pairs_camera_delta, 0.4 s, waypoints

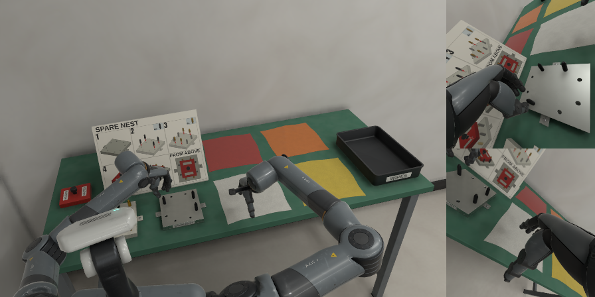R 86 187 1218, 6 82 57, -19 -56 81, 96, tips 17 -13 122, 29 106 123, 6 107 125, -18 107 121. L -229 161 1314, 5 82 57, -52 51 -68, 25, tips 17 -26 123, 25 -68 125, 6 -67 124, -13 -40 67. Base. Camera 1778, -6 -82 -58

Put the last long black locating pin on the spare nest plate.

R: position x=+0 y=+0 z=+0 | L: position x=-157 y=+2 z=-12 rotation rx=-0.1 ry=+0.0 rz=+0.0 grip=+1 thumb thumb_x=+0 thumb_y=+0 thumb_z=+0 index index_x=+0 index_y=+0 index_z=+0 middle middle_x=+0 middle_y=+0 middle_z=+0 ring ring_x=+0 ring_y=+0 ring_z=+0
